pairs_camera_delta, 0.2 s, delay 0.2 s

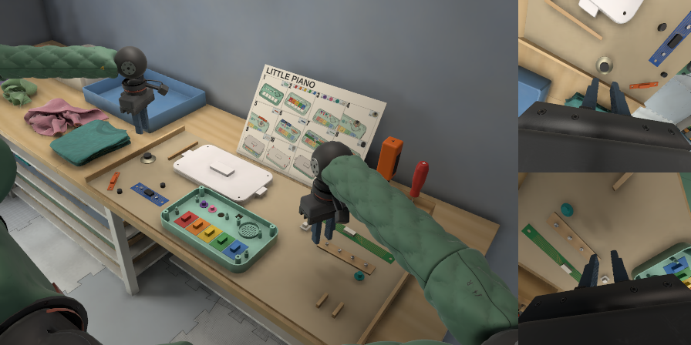R 146 147 1000, -1 81 59, -91 24 -35, 23. L -358 -137 1318, -1 81 59, -34 55 -76, 22. Camera 802, 1 -81 -59

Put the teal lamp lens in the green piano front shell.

R: position x=+77 y=+34 z=-33 rotation rx=+0.0 ry=+2.2 rz=+2.0 | L: position x=+0 y=+0 z=+0 rotation rx=+0.0 ry=+0.0 rz=+0.1
